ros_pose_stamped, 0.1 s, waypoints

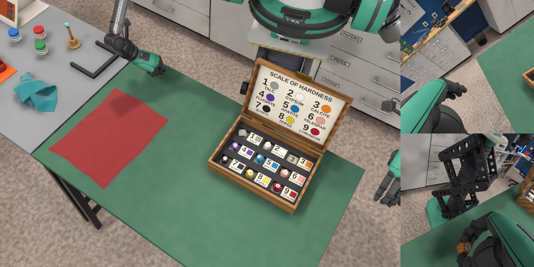R 188 -468 40, -20 -5 -98, -22 98 0, 19, tips 15 30 124, 23 62 125, 6 66 125, -10 40 61, -21 40 55. L 503 346 233, 1 0 -100, -98 18 -1, 96, tips 15 12 123, 21 -106 124, 4 -106 125, -13 -107 122, -28 -104 102. Base. Camera 1065 26 1122, -51 -18 -84, -33 95 0
right_pose: {position: {x: 0.1880, y: -0.4680, z: 0.0404}, orientation: {x: 0.109, y: -0.989, z: 0.012, w: 0.103}}
right_gripper: {position: 0.0191}
right_thumb: {thumb_x: 0.0153, thumb_y: 0.0299, thumb_z: 0.1242}
right_index: {index_x: 0.0235, index_y: 0.0625, index_z: 0.1252}
right_middle: {middle_x: 0.0059, middle_y: 0.0656, middle_z: 0.1253}
right_ring: {ring_x: -0.0097, ring_y: 0.0402, ring_z: 0.0608}
right_little: {little_x: -0.0210, little_y: 0.0400, little_z: 0.0550}
left_pose: {position: {x: 0.5025, y: 0.3465, z: 0.2330}, orientation: {x: -0.640, y: 0.768, z: -0.004, w: 0.002}}
left_gripper: {position: 0.0960}
left_thumb: {thumb_x: 0.0150, thumb_y: 0.0120, thumb_z: 0.1231}
left_index: {index_x: 0.0211, index_y: -0.1057, index_z: 0.1242}
left_middle: {middle_x: 0.0040, middle_y: -0.1062, middle_z: 0.1253}
left_ring: {ring_x: -0.0126, ring_y: -0.1069, ring_z: 0.1215}
left_little: {little_x: -0.0281, little_y: -0.1044, little_z: 0.1022}
base: {forward: 0.0000, left: 0.0000, turn_left: 0.000}

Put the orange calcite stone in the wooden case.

right_pose: {position: {x: 0.2250, y: -0.3746, z: 0.0655}, orientation: {x: 0.111, y: -0.988, z: 0.012, w: 0.104}}
right_gripper: {position: 0.0051}
right_thumb: {thumb_x: 0.0154, thumb_y: 0.0381, thumb_z: 0.1220}
right_index: {index_x: 0.0228, index_y: 0.0590, index_z: 0.1238}
right_middle: {middle_x: 0.0059, middle_y: 0.0606, middle_z: 0.1238}
right_ring: {ring_x: -0.0097, ring_y: 0.0411, ring_z: 0.0569}
right_little: {little_x: -0.0212, little_y: 0.0409, little_z: 0.0523}
left_pose: {position: {x: 0.5028, y: 0.3465, z: 0.2318}, orientation: {x: -0.640, y: 0.768, z: -0.004, w: 0.001}}
base: {forward: 0.0003, left: 0.0001, turn_left: 0.001}
